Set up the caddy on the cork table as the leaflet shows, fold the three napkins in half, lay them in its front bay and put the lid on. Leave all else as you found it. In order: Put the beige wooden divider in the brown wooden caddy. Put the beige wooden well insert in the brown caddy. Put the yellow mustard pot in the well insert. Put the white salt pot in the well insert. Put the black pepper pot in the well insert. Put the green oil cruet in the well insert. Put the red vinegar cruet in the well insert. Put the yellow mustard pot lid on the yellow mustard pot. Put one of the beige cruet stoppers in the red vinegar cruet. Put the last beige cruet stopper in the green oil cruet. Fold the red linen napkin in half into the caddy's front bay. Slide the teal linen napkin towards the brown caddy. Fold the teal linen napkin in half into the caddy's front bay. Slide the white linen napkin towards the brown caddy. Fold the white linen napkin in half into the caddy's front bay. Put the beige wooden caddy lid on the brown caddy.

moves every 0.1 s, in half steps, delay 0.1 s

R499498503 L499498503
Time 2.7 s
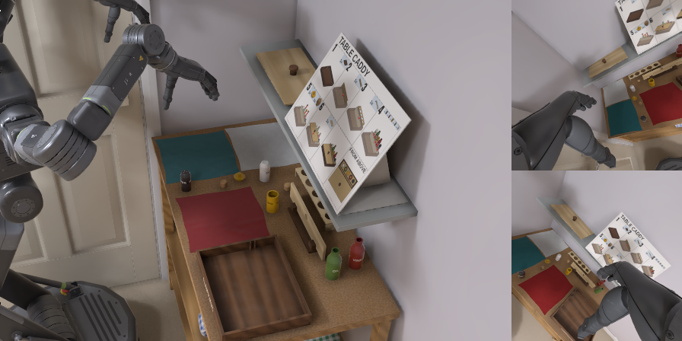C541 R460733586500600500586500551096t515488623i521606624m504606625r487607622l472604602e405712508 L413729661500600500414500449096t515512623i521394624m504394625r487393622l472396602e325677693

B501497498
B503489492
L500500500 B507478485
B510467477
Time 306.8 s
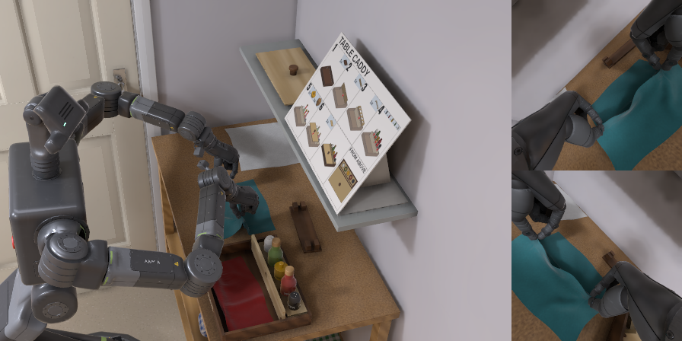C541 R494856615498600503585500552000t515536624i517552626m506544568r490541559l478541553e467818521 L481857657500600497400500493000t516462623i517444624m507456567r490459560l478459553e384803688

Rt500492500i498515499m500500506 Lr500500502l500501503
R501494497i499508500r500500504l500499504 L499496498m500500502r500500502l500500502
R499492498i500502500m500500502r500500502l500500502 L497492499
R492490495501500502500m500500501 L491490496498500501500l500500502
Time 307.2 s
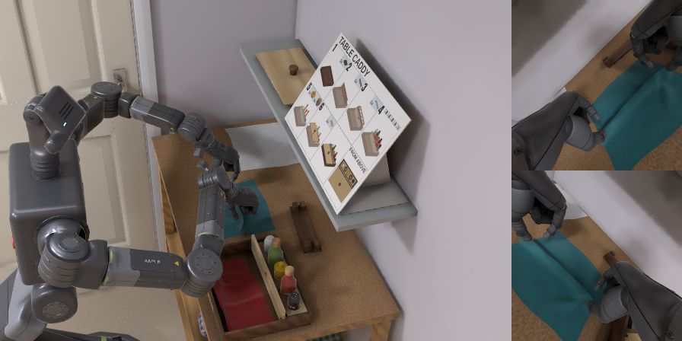C541 R494856615499600503585500552011t515528624i515566625m507544574r490540565l479539559e468818521 L481857657500600497400500493011t515472624i515435626m507457571r490459564l478460557e384803688

R483490492499500503500 L484488493499500503500m499500502r500500502l500500502
R475492487500502507500 L475492490497500507500m499500502
R467494485499504510500 L467494488496500509500m500500502r500501501
R463500483498504513500 L461500487495500510500l501500501
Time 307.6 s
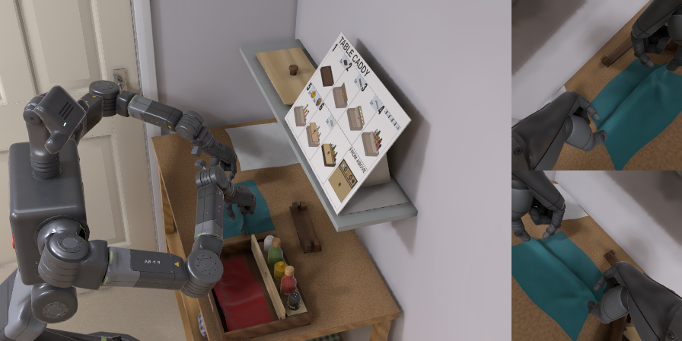C541 R490855613495600503586502551011t515528624i516565625m507544574r490540566l479539560e468818520 L478855656498600495400497493011t515472624i515434626m506457573r490459566l478460559e383803688

R460504480498504513500 L458502486495498510500
R460508480497504514500 L457508484494500513500
R458512481498504513500 L458510486494500513500
R463516483497502511500 L462518488496500512500
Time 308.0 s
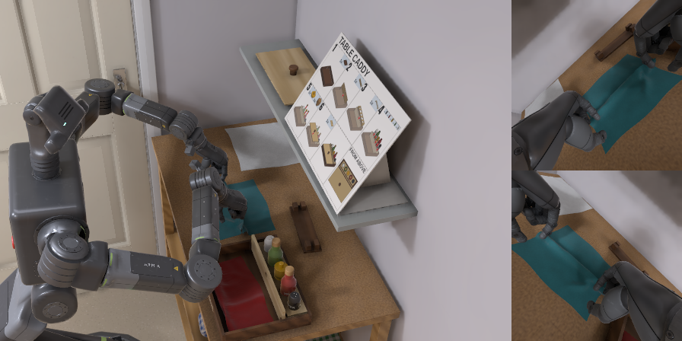C541 R481857610486599502587511548011t515528624i516565625m507544575r490540566l479539560e467821518 L468857653489599491401488492011t515472624i515434626m507457574r490460566l479461559e379801689

R467522485499502510500 L468522490496500509500
R474526488498502508500 L473526491497500507500
R483528492499502506500 L481524493496500505500
R491524494 L490522495
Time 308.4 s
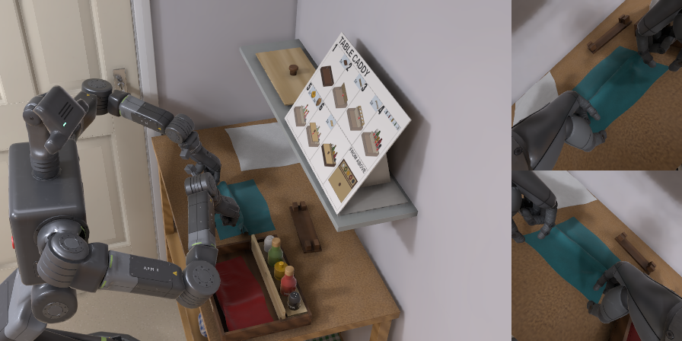C541 R476862607481598501587517547011t515528624i516565625m507544575r490540566l479539560e466824516 L463862651484598489402483493011t515472624i515434626m507457574r490460566l479460559e376802690

R495520496 L495520496
R499514498 L498514497
R499510498 L499508498
hold
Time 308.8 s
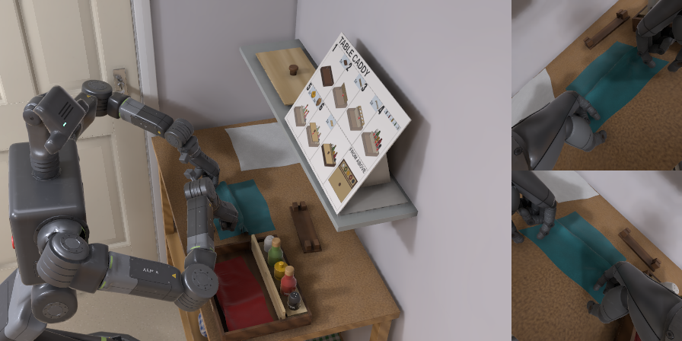C541 R476865607480598501587517547011t515528624i516565625m507544575r490540566l479539560e465826516 L463865651484598488402483493011t515472624i515434626m507457574r490460566l479460559e376803689

L499500498
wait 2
R501500497 L499500498
R499506498 L499504498
R499508498 L499506498
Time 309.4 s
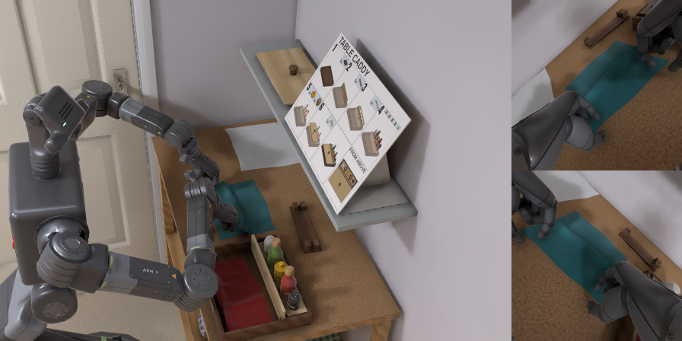C541 R476866607480598501587517547011t515528624i516565625m507544575r490540566l479539560e465826516 L463866651484598488402483493011t515472624i515435626m507457574r490460566l479460559e376804689

R497506499 L498506497
R496506498 L495504496i500499500
R491504496499500503500i499501501 L491504496
R485504495 L485504495
